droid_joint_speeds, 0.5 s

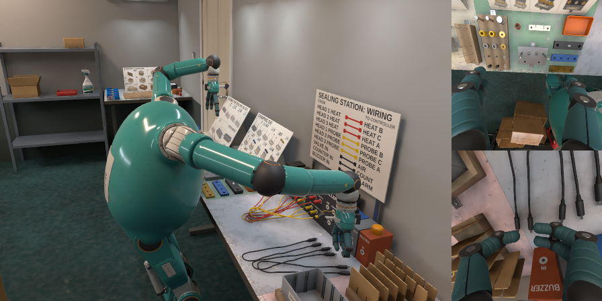R joints 64 79 -62 78 83 -82 -54, 477 -516 58, -6 -16 -99, 35 92 -17, 19, tips 0 -19 130, 12 18 131, -12 18 131. L joints 94 109 -53 124 -59 103 -46, 300 360 337, 0 0 -100, 0 -100 0, 126, tips 0 75 145, 12 -74 147, -12 -74 147. Torso joints 469. Base. Camera -164 -1268 733, 29 89 -34, 95 -31 1

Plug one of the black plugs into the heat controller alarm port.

[-0.14, -0.14, -0.03, -0.13, -0.10, 0.20, -0.06, 0.84, 0.000, 0.000, 0.000, 0.000, 0.000, 0.000, 0.000, 0.000, 0.000, 0.00, 0.00, 0.00, 0.00, 0.00, 0.00, 0.00, 0.00, 0.000, 0.000, 0.000, 0.000, 0.000, 0.000, 0.000, 0.000, 0.000, 0.000, 0.000, 0.000, 0.000]
